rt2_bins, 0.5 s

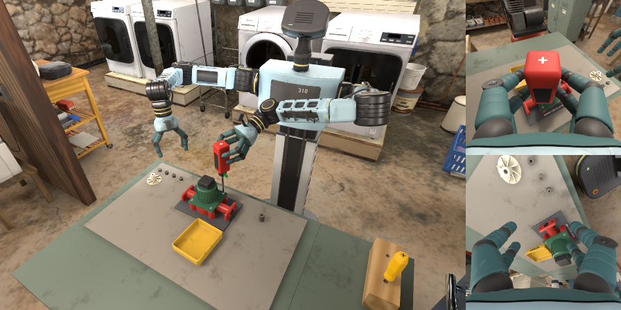R 480 -349 192, 13 17 -98, -78 62 0, 80, tips 19 -48 131, 19 48 131, -19 48 131, -19 -48 131. L 487 -124 245, 78 -45 -44, -50 -86 0, 35, tips 19 25 130, 19 -26 131, -19 -26 131, -19 24 131. Base. Camera 1096 223 766, -71 -36 -60, -44 90 -2

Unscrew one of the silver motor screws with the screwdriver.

0 128 128 128 128 128 128 72 128 128 128 128 128 128 128 128 128 128 128 128 128 128 129 128 128 128 210 128 128 128 128 128 128 128 128 128 128 128 128 128 128 128
